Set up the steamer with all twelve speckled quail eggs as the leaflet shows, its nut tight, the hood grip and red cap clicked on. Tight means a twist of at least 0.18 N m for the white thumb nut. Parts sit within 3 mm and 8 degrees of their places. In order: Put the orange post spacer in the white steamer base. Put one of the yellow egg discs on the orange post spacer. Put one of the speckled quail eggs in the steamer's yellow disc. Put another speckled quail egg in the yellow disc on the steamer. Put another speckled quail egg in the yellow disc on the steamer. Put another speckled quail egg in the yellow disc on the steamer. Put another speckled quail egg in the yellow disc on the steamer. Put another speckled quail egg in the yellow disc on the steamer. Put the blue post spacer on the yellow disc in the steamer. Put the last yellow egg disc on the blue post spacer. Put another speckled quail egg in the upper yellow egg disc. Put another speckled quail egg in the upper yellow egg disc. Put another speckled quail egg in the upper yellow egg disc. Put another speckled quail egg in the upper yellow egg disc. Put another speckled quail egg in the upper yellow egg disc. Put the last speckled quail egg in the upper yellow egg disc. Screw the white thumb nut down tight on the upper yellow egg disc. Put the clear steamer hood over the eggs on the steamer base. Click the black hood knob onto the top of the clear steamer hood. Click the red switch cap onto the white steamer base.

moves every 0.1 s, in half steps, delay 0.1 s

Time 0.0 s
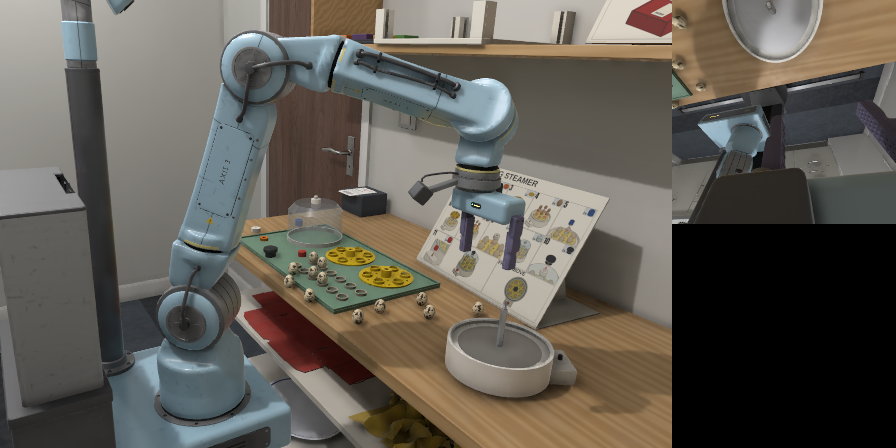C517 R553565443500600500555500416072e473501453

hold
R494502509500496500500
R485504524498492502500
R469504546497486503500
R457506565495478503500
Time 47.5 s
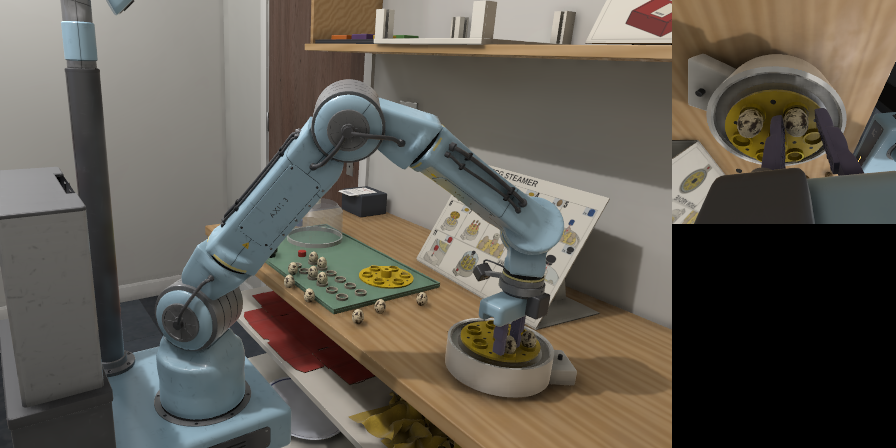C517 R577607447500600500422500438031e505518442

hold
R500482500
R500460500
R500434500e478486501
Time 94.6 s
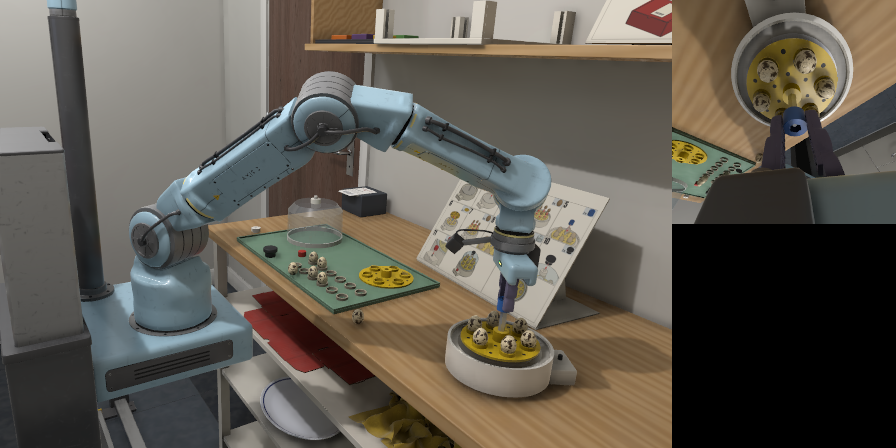C517 R575594459500600500497500400021e497517457

hold
R498514500
R498528500
R498534500
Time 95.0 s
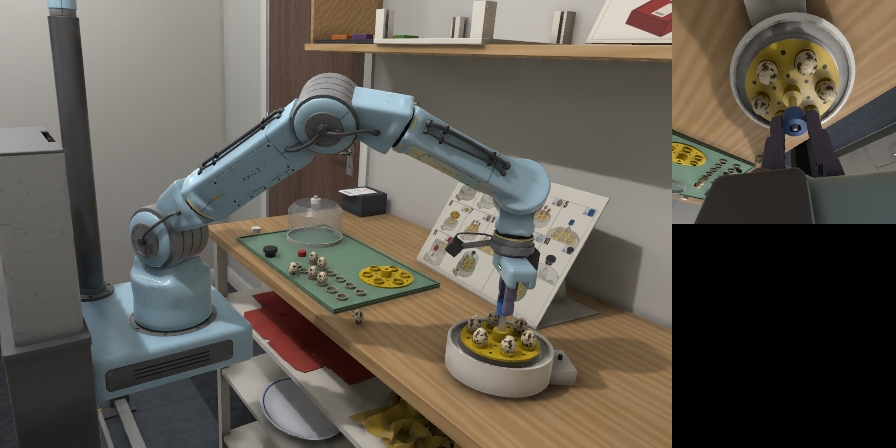C517 R575596459500600500497500400021e498517457

R498534500e508516490
R498528500
R498520500500500500510
R498510500500500500505
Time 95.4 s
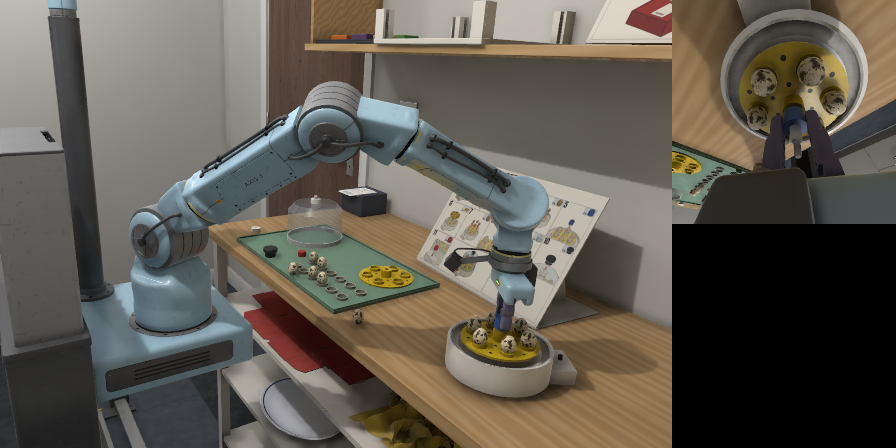C517 R575602459500600500497500400021e499520456

hold
hold
R500500500500500500505
R500500502
R501500504
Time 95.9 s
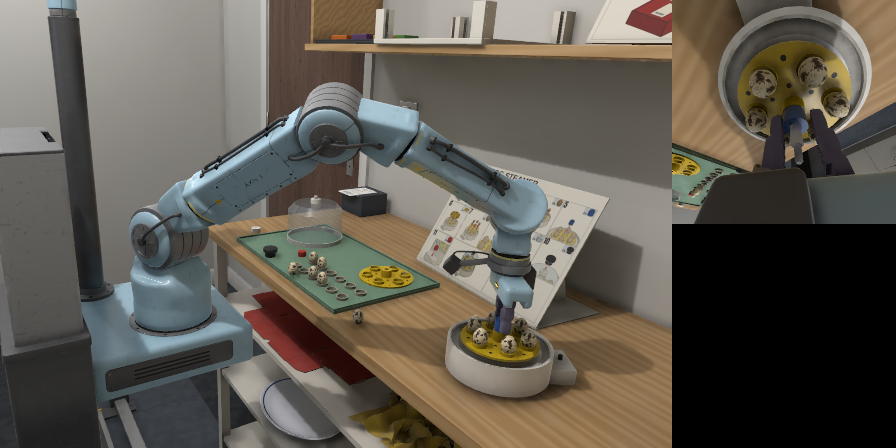C517 R574603459500600500497500400028e500521455

hold
hold
hold
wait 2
R500480500
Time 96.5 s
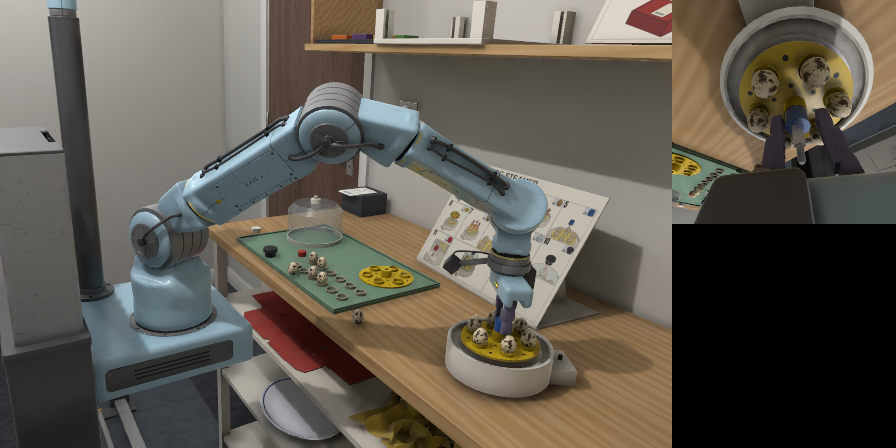C517 R574603460500600500497500400032e500521456

R500458502
R498432502
R496420509
R484438538500504500500
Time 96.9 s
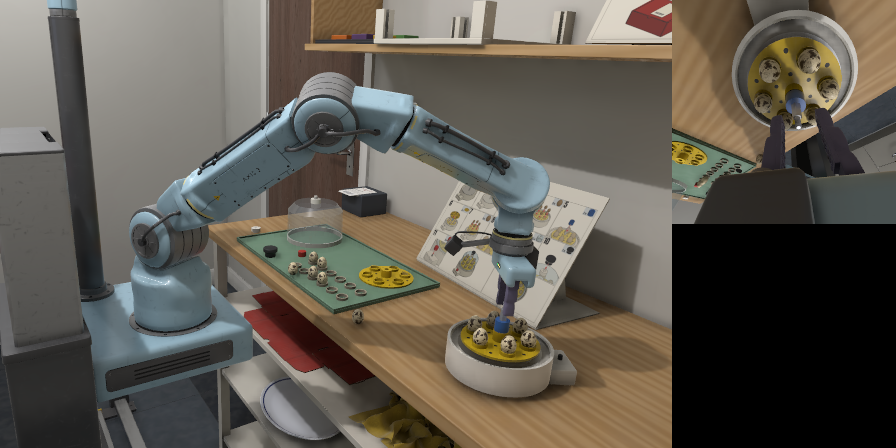C517 R574592460500600500497500400032e498517457

R472472571500510500500e480464529
R464504590500512500500e484470530
R461522594500514500500e489474535
R461528596500514500500e494480540
